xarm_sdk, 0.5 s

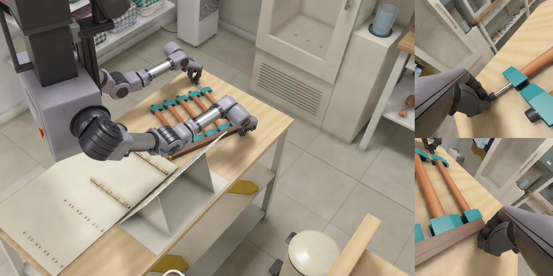R 694 -83 817, 0 0 -100, 86 50 0, 0, tips 15 41 124, 21 51 125, 5 49 125, -12 41 60, -27 39 55. L 691 317 818, 0 0 -100, -100 0 0, 0, tips 15 -43 124, 21 -53 125, 5 -50 125, -11 -40 61, -27 -38 55. Base. Camera -224 -1128 2231, 40 56 -73, 85 -53 5
right.set_servo_cartesian([694.2, -83.1, 816.7, 179.8, 0.1, 120.2])
right.set_gripper_position(0)
right.move_thumb(15.0, 40.6, 124.2)
right.move_index(20.8, 51.1, 125.0)
right.move_middle(5.0, 48.8, 124.6)
right.move_ring(-11.6, 41.5, 60.0)
right.move_little(-27.3, 38.6, 55.1)
left.set_servo_cartesian([691.4, 316.9, 817.9, -179.9, 0.0, -89.9])
left.set_gripper_position(0)
left.move_thumb(15.0, -42.7, 123.9)
left.move_index(20.9, -52.9, 125.2)
left.move_middle(5.0, -49.7, 124.7)
left.move_ring(-11.4, -40.0, 60.5)
left.move_little(-27.2, -37.9, 55.3)
base.move(0.0, 0.0, 0.0)

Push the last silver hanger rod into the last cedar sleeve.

right.set_servo_cartesian([694.1, -83.4, 816.6, 179.8, 0.1, 120.2])
right.set_gripper_position(1)
right.move_thumb(15.1, 43.6, 123.1)
right.move_index(20.7, 48.7, 124.2)
right.move_middle(5.0, 48.7, 124.9)
right.move_ring(-11.6, 41.2, 59.5)
right.move_little(-27.4, 38.6, 55.1)
left.set_servo_cartesian([691.9, 314.9, 817.9, -179.9, -0.1, -89.9])
left.move_thumb(14.8, -45.3, 123.2)
left.move_index(20.9, -50.9, 125.2)
left.move_middle(5.0, -49.4, 124.6)
left.move_ring(-11.5, -41.0, 60.5)
left.move_little(-27.4, -38.6, 54.6)
base.move(0.0, 0.1, 0.0)
